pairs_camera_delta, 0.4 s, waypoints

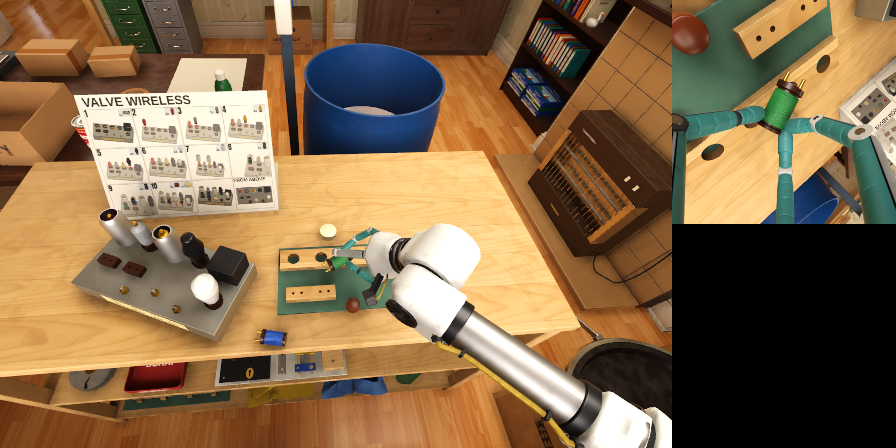R 17 64 693, -45 5 89, -42 -89 -16, 15, tips 0 -28 199, 3 5 198, -5 5 198. Base. Camera 674, 4 -60 -80

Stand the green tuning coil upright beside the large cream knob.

position x=+5 y=-13 z=-4 rotation rx=+26.6 ry=-5.9 rz=-26.3 grip=+2 thumb thumb_x=+0 thumb_y=+19 thumb_z=-5 index index_x=-20 index_y=-15 index_z=-11 middle middle_x=+19 middle_y=-13 middle_z=-10 | base forward=+0 left=+0 turn_left=+0.0
